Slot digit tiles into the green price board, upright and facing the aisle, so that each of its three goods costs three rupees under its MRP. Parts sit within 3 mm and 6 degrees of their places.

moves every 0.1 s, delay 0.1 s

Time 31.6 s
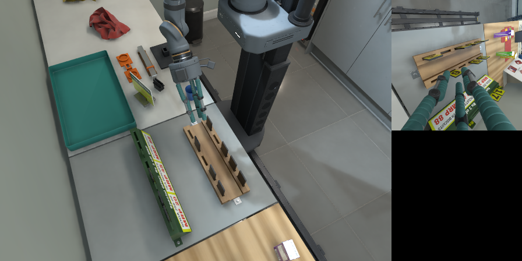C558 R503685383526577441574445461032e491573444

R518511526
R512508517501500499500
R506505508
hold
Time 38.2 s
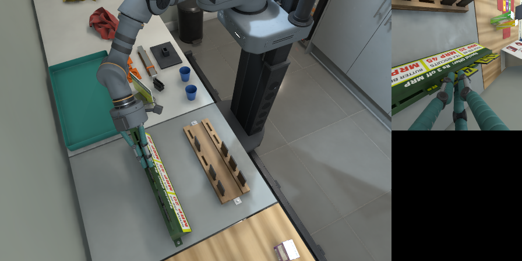C558 R459687336526577441574445461010e469594415

hold
R500500500500500500512
hold
hold
hold
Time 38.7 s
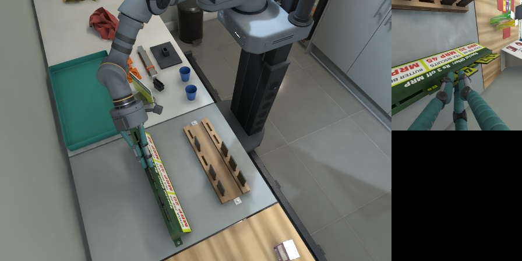C558 R459687336526577441574445461018e469594415

hold
hold
R500497500500500500510
R500492500
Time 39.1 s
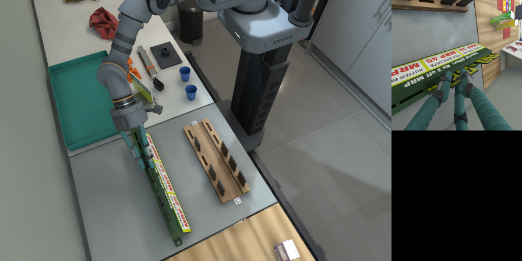C558 R459687336526577441574445461022e470594415

R503483500
R507471501501500500500
R518471503
R536486507
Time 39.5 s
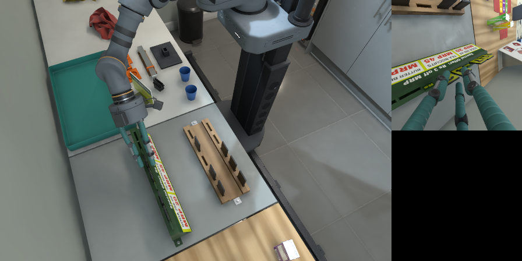C558 R461678336525577441574446460032e473585417

R548501509
R551508510501500500500
R552510510
R552510510
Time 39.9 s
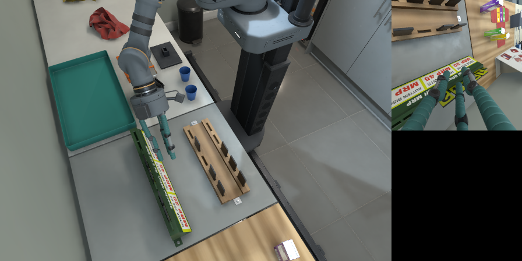C558 R481678340525578442574446460032e484578418

R551509511501499499500
R551509511
R552509510
R552510510501500500500
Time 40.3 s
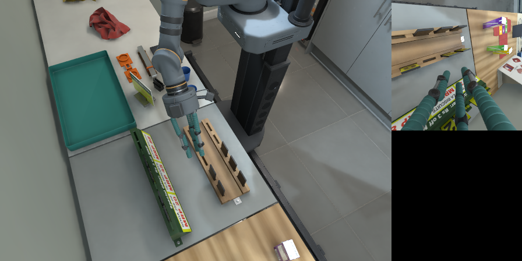C558 R503682344525578443574446460032e496577420

R550510509
R546511508e528507502
R536511507501499499500
R524509505
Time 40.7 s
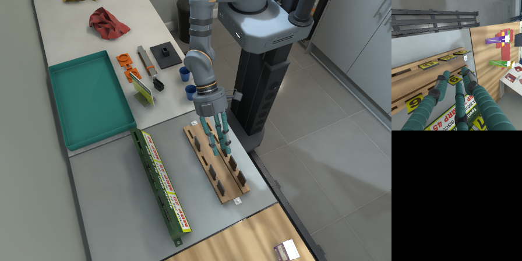C558 R524687348525579444574447459032e508580421

R513506502
hold
R501500500
hold
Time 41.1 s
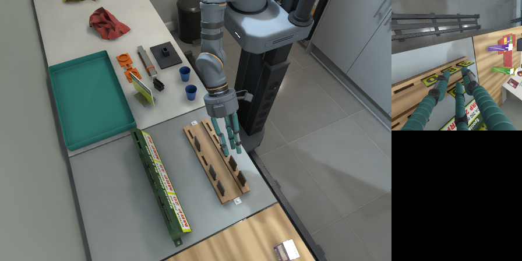C558 R529689349526579444574447459032e510581421

hold
R501504498
R502508496
R504514492
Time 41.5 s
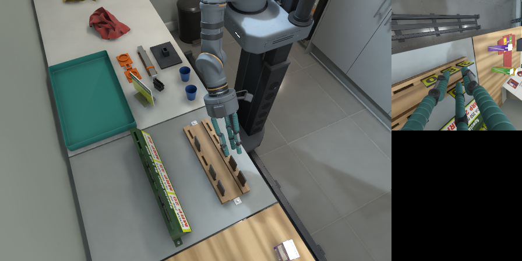C558 R529690349526579445574447459032e510583420

R505519489
R505521488
R504519490
R503515493
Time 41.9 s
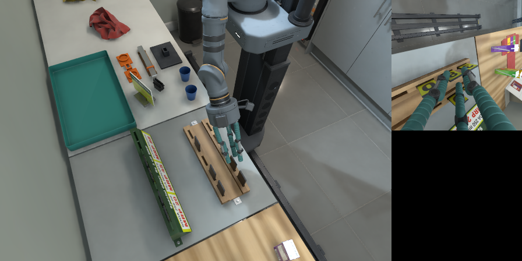C558 R531698344526579445574447459032e511591415

R501510496
R501504498
hold
R500500500
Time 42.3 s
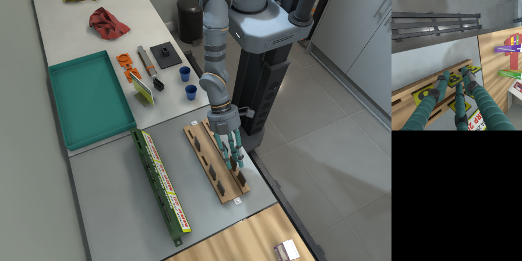C558 R532702342526579445574447459032e512594414

R500500500500500500468
hold
hold
hold
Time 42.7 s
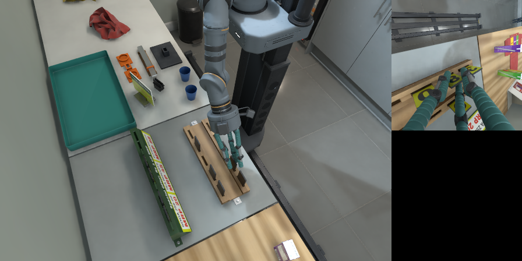C558 R532702342526579445574447459021e512594414

hold
hold
hold
hold
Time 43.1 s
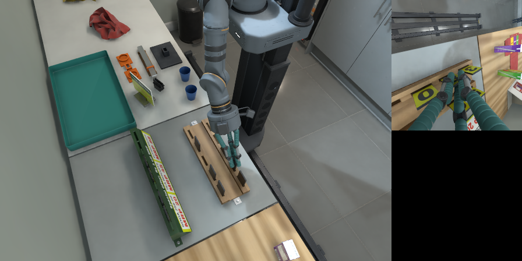C558 R532702342526579445574447459010e512594414

R500499500
R500494500
R500487500
R499477500
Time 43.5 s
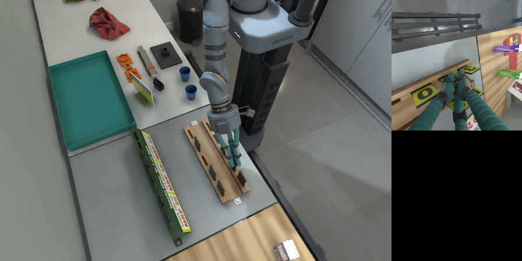C558 R532699342526579444574447459010e512591415

R498467500
R490460502
R480460504
R467469507500500500500
